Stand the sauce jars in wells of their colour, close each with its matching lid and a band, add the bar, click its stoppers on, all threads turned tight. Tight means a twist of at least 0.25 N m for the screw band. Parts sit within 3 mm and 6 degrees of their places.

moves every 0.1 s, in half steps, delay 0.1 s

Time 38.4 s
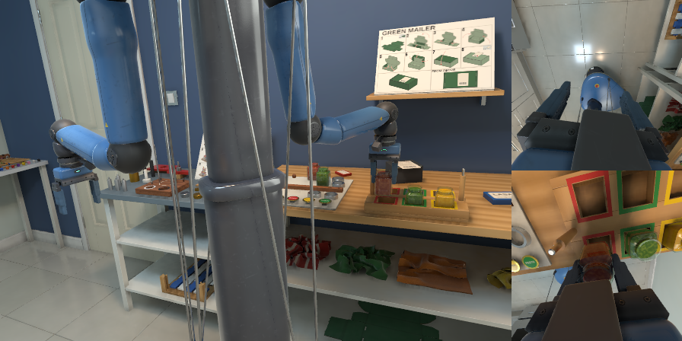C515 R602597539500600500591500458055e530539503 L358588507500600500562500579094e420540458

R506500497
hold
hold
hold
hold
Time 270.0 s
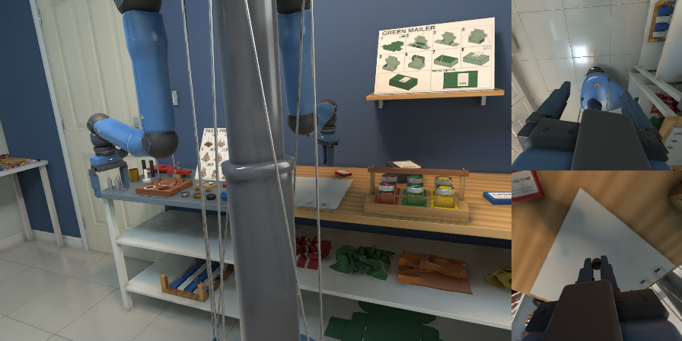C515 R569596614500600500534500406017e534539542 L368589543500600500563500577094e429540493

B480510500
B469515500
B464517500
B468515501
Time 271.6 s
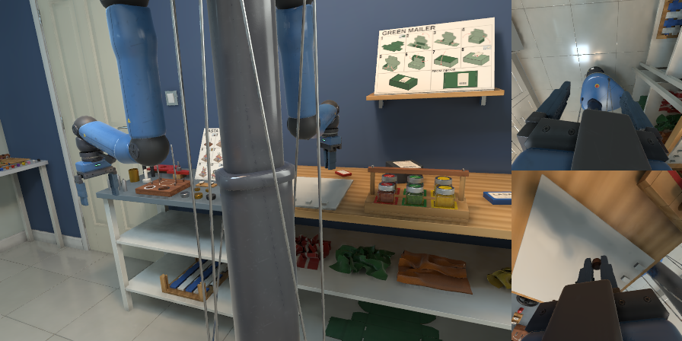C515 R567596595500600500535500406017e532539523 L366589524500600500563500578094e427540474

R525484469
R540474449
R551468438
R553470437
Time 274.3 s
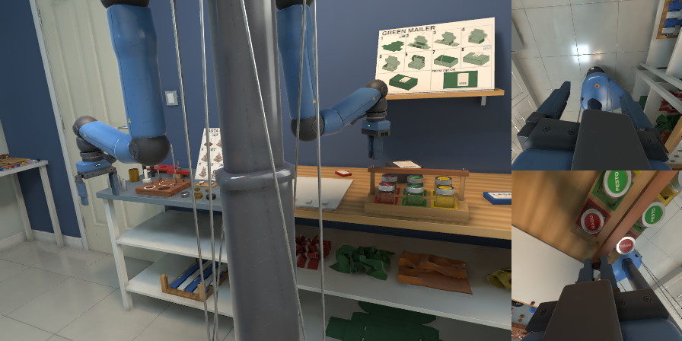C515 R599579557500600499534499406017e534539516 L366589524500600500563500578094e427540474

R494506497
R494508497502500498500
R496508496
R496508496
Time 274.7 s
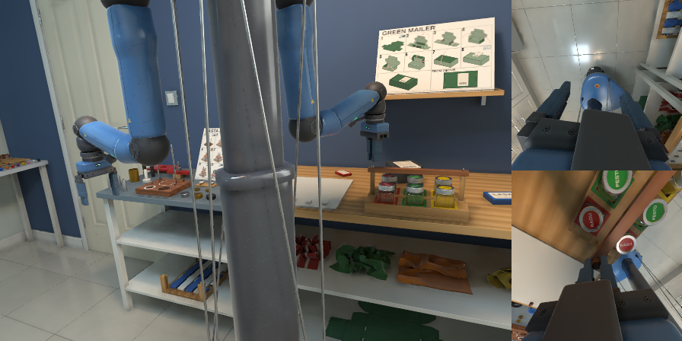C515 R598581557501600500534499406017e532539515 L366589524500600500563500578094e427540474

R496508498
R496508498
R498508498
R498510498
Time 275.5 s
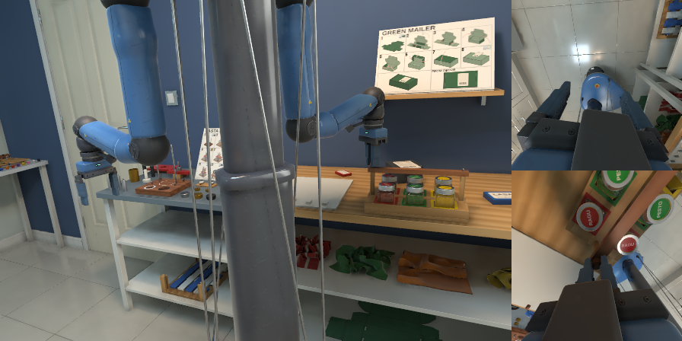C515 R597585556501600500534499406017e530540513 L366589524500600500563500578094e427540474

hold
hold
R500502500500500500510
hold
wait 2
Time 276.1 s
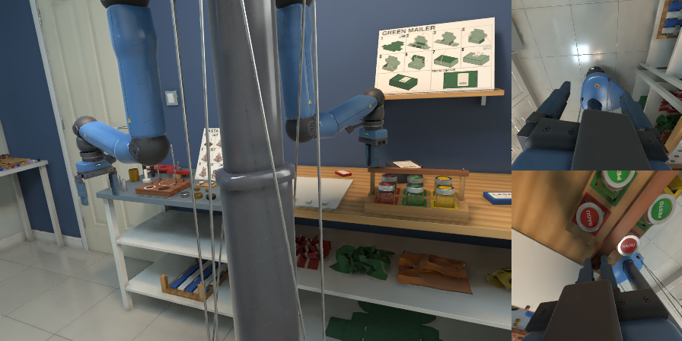C515 R597586556501600500534500406022e530540513 L366589524500600500563500578094e427540474

hold
hold
R500494500
R500484500500500502500
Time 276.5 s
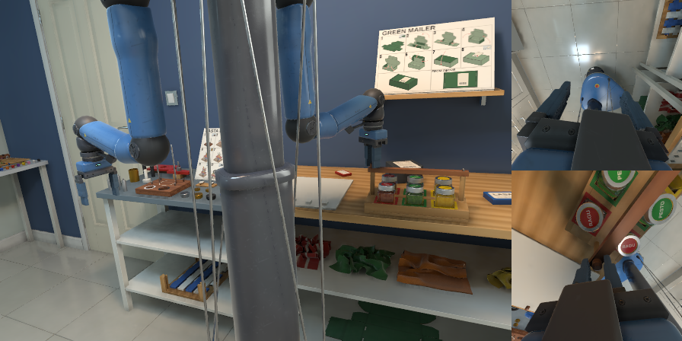C515 R597586556501600500534500406027e530540513 L366589524500600500563500578094e427540474

R500480500
R500480500
R500486500
R500492500
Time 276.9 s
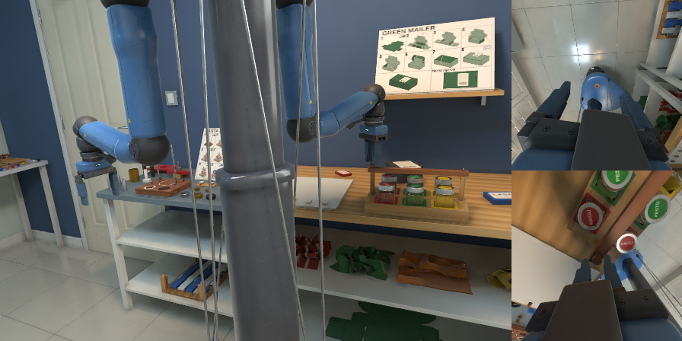C515 R596582556500600500534500406027e530540514 L366589524500600500563500578094e427540474

hold
hold
R500500500500500500480
hold
hold
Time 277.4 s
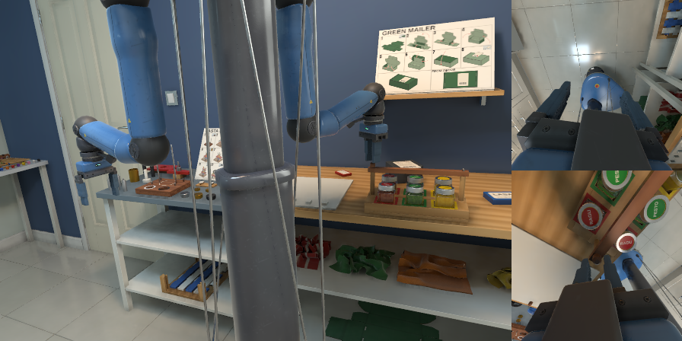C515 R596581556500600500534500406023e531539514 L366589524500600500563500578094e427540474

hold
hold
hold
R500502500
R500508500
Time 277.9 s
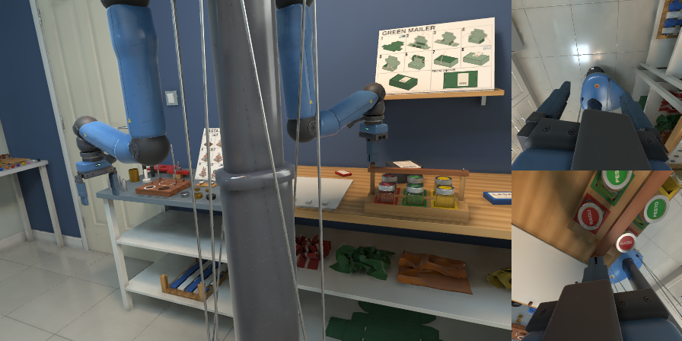C515 R597582556500600500534500406004e531539514 L366589524500600500563500578094e427540474

R500510500
R500510500
R500514500
R500518500
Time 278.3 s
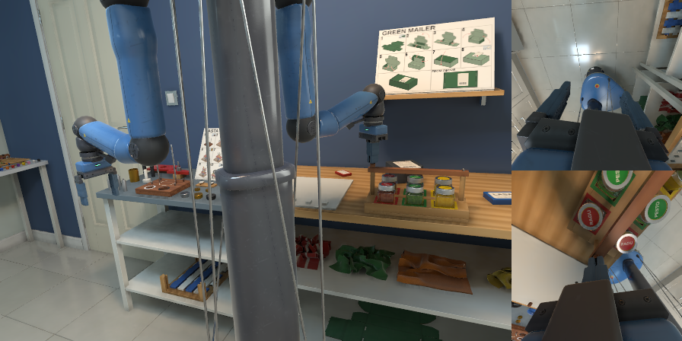C515 R597582556501600500534500406004e531539514 L366589524500600500563500578094e427539474

R500520500
hold
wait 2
R500526498
R500530498
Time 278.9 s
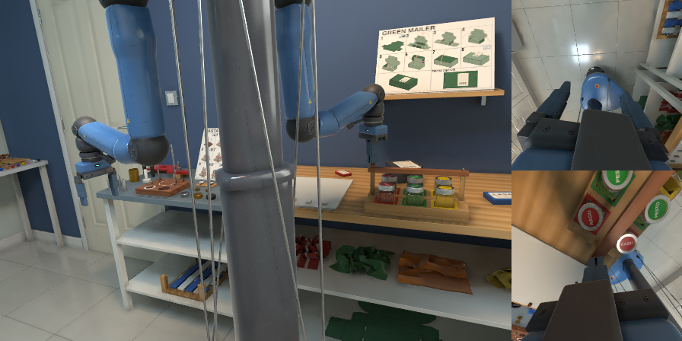C515 R597582556501600500534500406004e530539514 L365589524500600500563500578094e427540474

R500530500
hold
hold
R500512500
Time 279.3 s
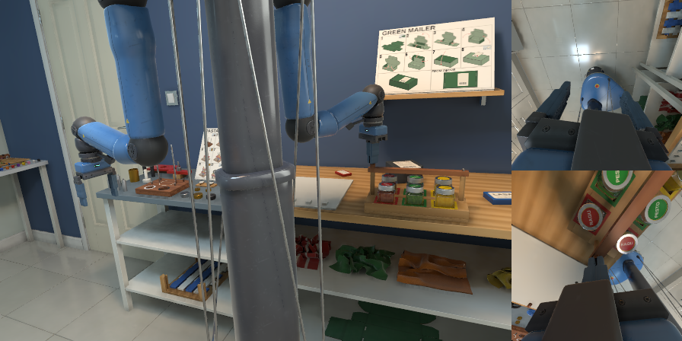C515 R597583556501600501534500406004e531539514 L365589524500600500563500578094e427539474

R500496500498500504523
R500494500
hold
hold
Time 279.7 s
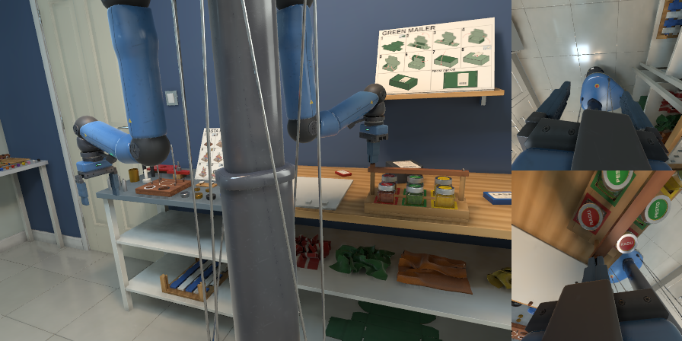C515 R597582556499600500534500406004e531540514 L366588524500600500563500578094e428540474

R498496498
hold
R502502500
R502512502
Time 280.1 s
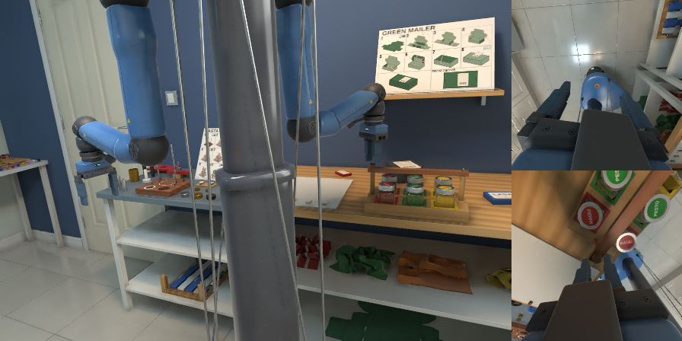C515 R596581556499600500534500406027e531540514 L366589524500600500563500578094e427540474

R500520500
R500520500
R498516498
hold
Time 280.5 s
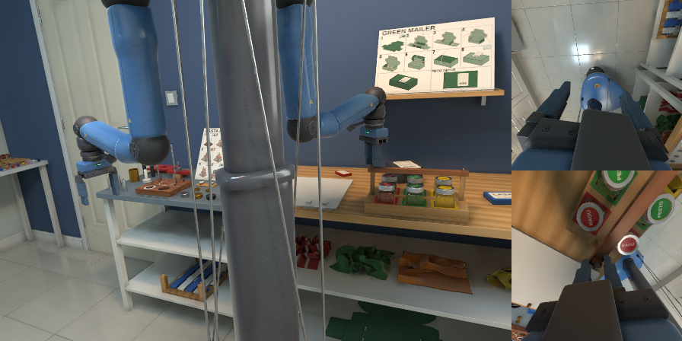C515 R597585556499600500534500406027e530540514 L366588524500600500563500578094e427540474

R500502500
R502502500500500500486
hold
R500500500
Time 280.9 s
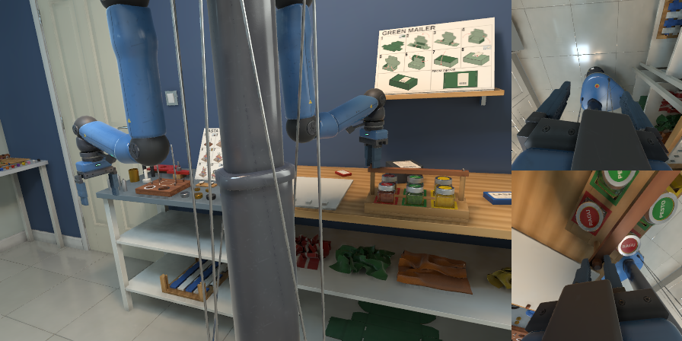C515 R597586556499600500534500406027e530540514 L366589524500600500563500578094e427540474

hold
hold
hold
R498498500500500500495
hold
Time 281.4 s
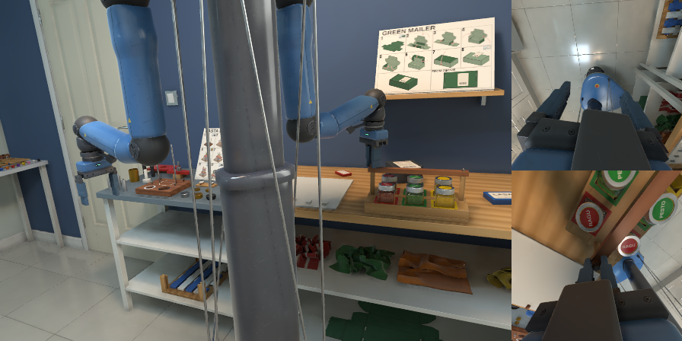C515 R597586556500600500534500406017e530540514 L366588524500600500563500578094e427540474

hold
R500496500
hold
R500494500
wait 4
R498498500
hold
hold
hold
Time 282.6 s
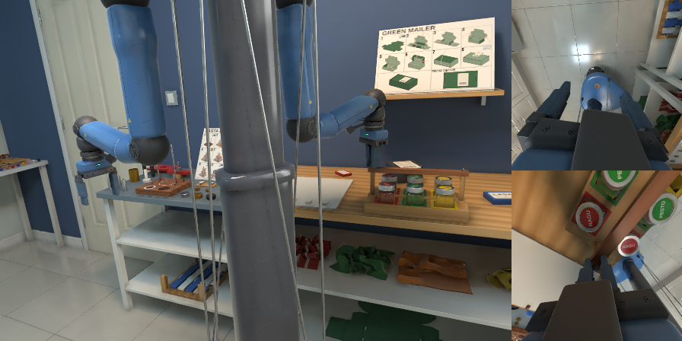C515 R597586556500600500534500406017e530540514 L366588524500600500563500578094e427540474

R500498498500500500510
hold
hold
hold
R500500500
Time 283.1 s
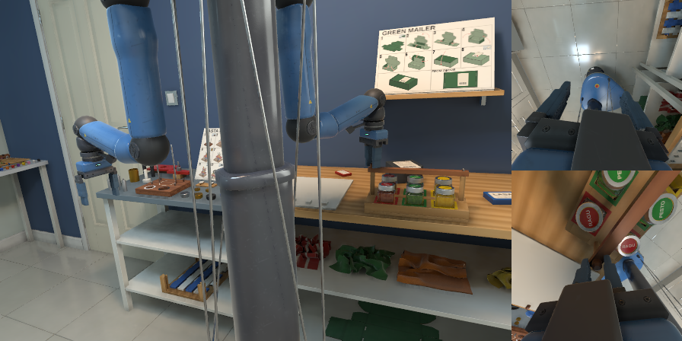C515 R597586556500600500534500406027e530540514 L366589524500600500563500578094e427540474

hold
R498492502
R496474502
R485462510500498500500
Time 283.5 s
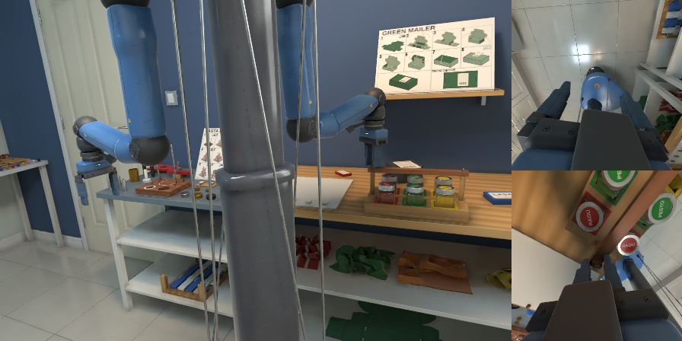C515 R596585556499600500534500406027e530540514 L366589524500600500563500578094e427540474

R463468525
R440478539500496500500
R426482553500494500500
R416486560500494500500
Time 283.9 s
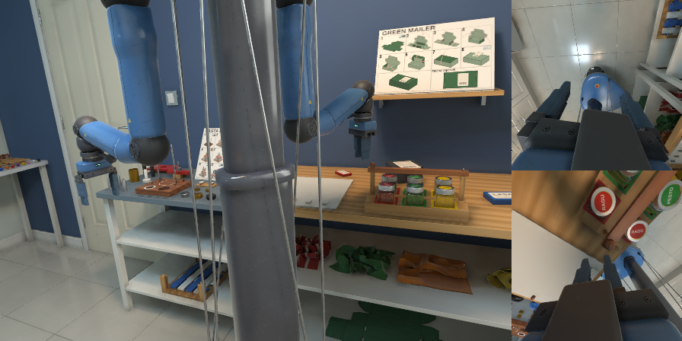C515 R587578563500600500536500407027e528540513 L366589524500600500563500578094e428540474

R412490561500494500500
R412494561502494502500
R412498561502494502500
R412500561500494502500
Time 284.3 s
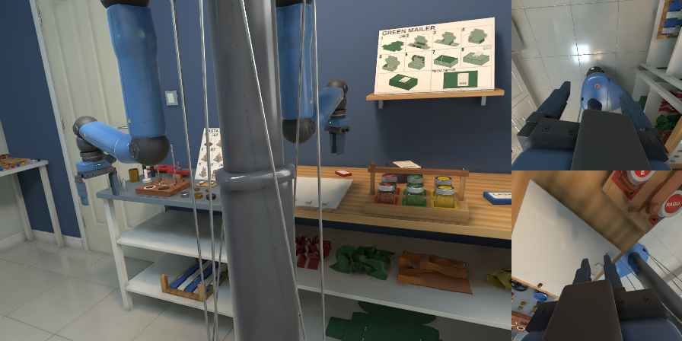C515 R565576578501600500541500409027e527540511 L366589524500600500563500578094e427540474

R413504563500494502500
R413508563502494500500
R412516561502494500500
R414524560500494502500
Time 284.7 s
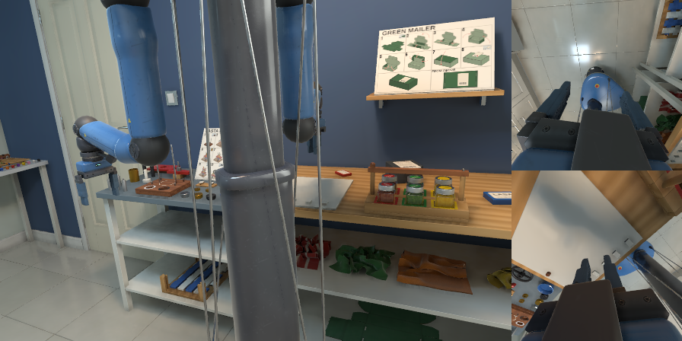C515 R545578591501600500545499411027e528540516 L366589524500600500563500578094e428540474

R418532560500494502500
R420540558502494502500
R422548555502494502500
R424554555500494502500
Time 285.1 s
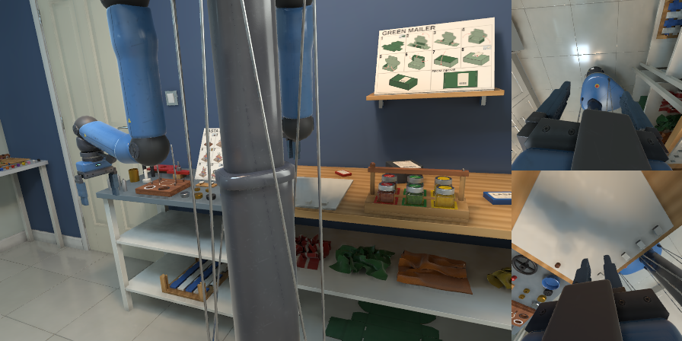C515 R530586602501600500549499413027e528539522 L366589524500600500563500578094e427540474

R426556555500494500500
R426558553502494500500
R426558553502494502500
R428556553502494502500
